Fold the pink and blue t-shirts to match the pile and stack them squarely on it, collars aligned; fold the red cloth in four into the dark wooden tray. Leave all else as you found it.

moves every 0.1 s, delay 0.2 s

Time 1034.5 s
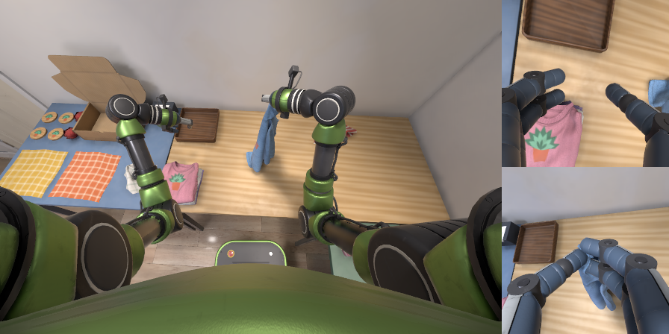C563 R519613367481567572598521506000t500493645i512504646m488503647e551649277 L430652372512591540599486503040t500529645i512472646m488472646e432648279 E500563

R536538496493503500500 L519511500495500501500
R536538496493503500500 L519512500495501502500
R536538496492503500500 L520513500495501502500
R536538496493503500500 L521513499494501502500
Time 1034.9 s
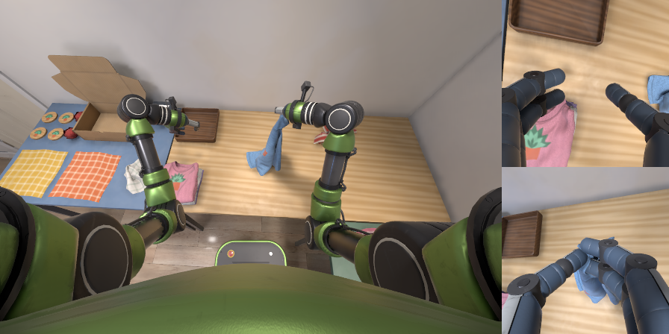C563 R530626367483571568598521503000t500493645i512504646m488503647e555652269 L436656372511593535599487503040t500529645i512472646m488472646e434648279 E500563

R536538496492503500500 L522513499494501502500
R536538496492503500500 L523514499494501502500
R536538495492503500500 L524514499495501502500
R536538495493502500500 L525515500495501502500
